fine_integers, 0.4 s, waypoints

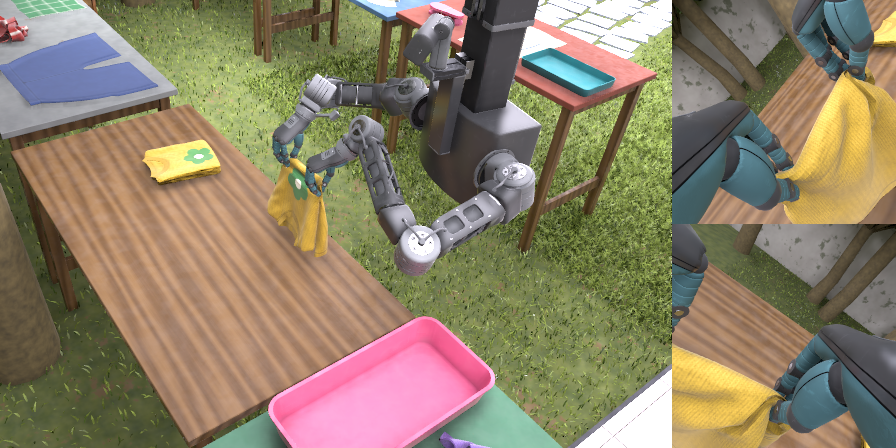R 471 -215 276, 3 0 -100, 99 15 3, 1, tips 15 37 125, 22 53 126, 5 52 127, -13 47 121. L 442 -73 271, 7 -2 -100, -94 33 -7, 2, tips 15 -35 125, 21 -52 126, 2 -51 127, -13 -47 122. Base. Camera 1093 1228 1335, -37 -68 -63, -90 44 6
47066,-21507,27609,20315,23695,362,77,1546,3681,12478,2198,5299,12641,498,5217,12656,-1252,4695,12141,44153,-7289,27087,-17866,25242,-828,153,1466,-3468,12518,2145,-5189,12555,237,-5054,12655,-1266,-4711,12173,0,0,0

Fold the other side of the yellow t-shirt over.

44683,-21348,24560,21312,24596,-2165,0,2135,7974,10004,1875,2535,11220,514,3608,11763,-1250,4673,12116,41692,-7012,24179,-18493,26242,1869,0,2170,-7987,9958,1838,-2691,11189,580,-3474,11747,-1266,-4705,12174,1,1,-3
